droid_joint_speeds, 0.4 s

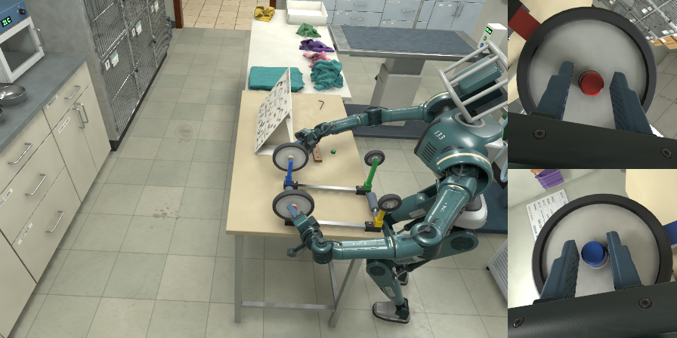R joints 64 12 -67 66 -75 16 53, 654 107 961, 52 85 -13, -18 -4 -98, 29. L joints 71 69 -81 57 -8 65 19, 573 431 959, 57 -79 -20, 47 12 88, 38. Torso joints 328. Base. Camera 500 1277 1882, 19 -73 -66, -96 -29 4

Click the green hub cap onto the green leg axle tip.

[0.01, 0.18, -0.06, 0.22, -0.03, 0.00, 0.09, 0.65, 0.23, 0.20, 0.06, 0.16, -0.18, 0.08, 0.31, 0.66, 0.000, 0.000, 0.000, 0.000]
